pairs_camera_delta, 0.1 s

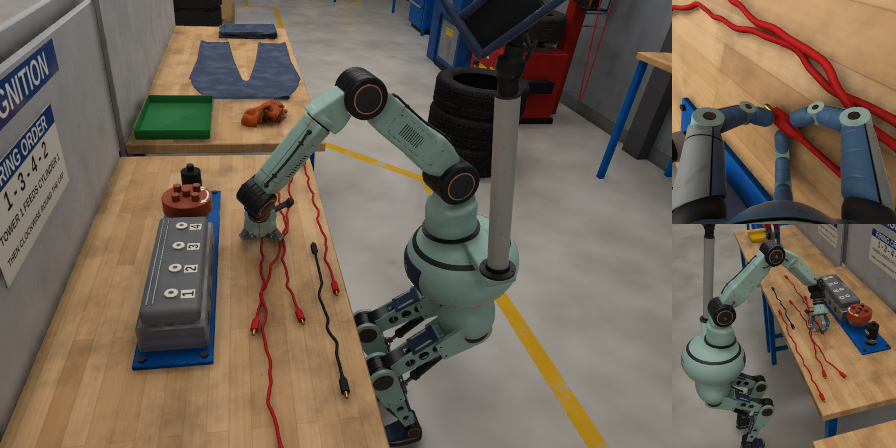R -211 24 1473, -8 35 93, 2 94 -35, 20, tips 0 -20 132, 15 7 132, -15 6 132. Base. Camera 834, 6 -84 -54

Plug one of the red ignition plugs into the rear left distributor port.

position x=+1 y=-7 z=-3 rotation rx=+0.1 ry=+0.1 rz=-0.2 grip=-17 thumb thumb_x=+0 thumb_y=+3 thumb_z=-1 index index_x=-4 index_y=+0 index_z=-1 middle middle_x=+4 middle_y=+0 middle_z=-2 | base forward=+0 left=+0 turn_left=+0.0
